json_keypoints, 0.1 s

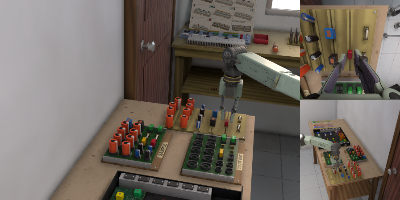R 618 -236 48, 0 0 -100, -76 64 0, 23. Base. Camera 1544 939 809, -40 -81 -43, -90 44 3
{"arm": {"points": [617.6, -235.8, 167.7, 634.1, -249.8, 47.8, 601.3, -222.1, 47.7]}, "base": [0.0, 0.0, 0.000]}

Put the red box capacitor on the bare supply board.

{"arm": {"points": [617.6, -235.7, 154.7, 634.1, -249.8, 34.8, 601.3, -222.1, 34.7]}, "base": [0.2, 0.0, 0.000]}
